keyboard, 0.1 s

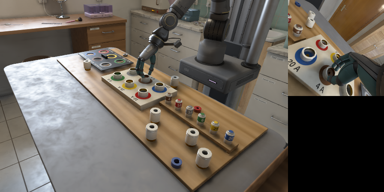R 22 342 743, 0 100 0, -81 0 -59, 25, tips 13 20 104, 20 58 105, 5 56 105. Base. Camera 408, 2 52 86, 100 -4 0

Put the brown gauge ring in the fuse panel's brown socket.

> z10 middle 0 1 0
